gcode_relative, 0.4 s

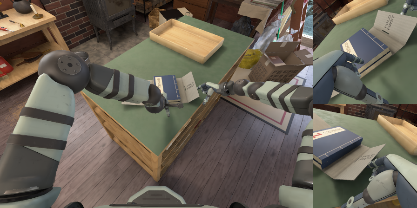R 602 -229 874, -13 54 -84, 97 24 0, 61, tips 13 -11 103, 13 89 104, 5 37 63, -8 34 56. L 529 -53 882, 3 -31 -95, -100 -8 0, 60, tips 13 10 103, 13 -88 104, 5 -37 63, -9 -33 55. Base. Head 0 54. Camera 129 -2 1457, 58 0 -81, 0 -100 0

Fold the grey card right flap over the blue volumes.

T1 G91 G1 X-2.9 Y46.9 Z36.4 A0.0 B0.0 C0.0 S60.9
T2 G91 G1 X0.0 Y0.0 Z0.0 A0.0 B0.0 C0.0 S60.6
